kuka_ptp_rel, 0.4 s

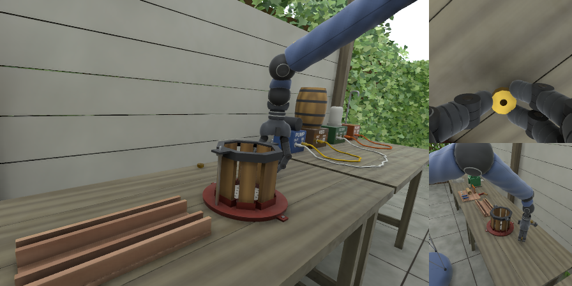R joints 5 113 -41 97 -52 18 -100, 428 -899 50, 0 0 -100, -97 -24 0, 15, tips 0 -19 176, 15 19 178, -15 19 178. Torso joints 642. Base. Camera 409 -43 297, 27 -94 -20, -96 -29 6

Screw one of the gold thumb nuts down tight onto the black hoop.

PTP_REL {A1 1.34, A2 9.20, A3 -1.08, A4 6.18, A5 2.00, A6 4.48, A7 -17.36}
GRIP(0.9)
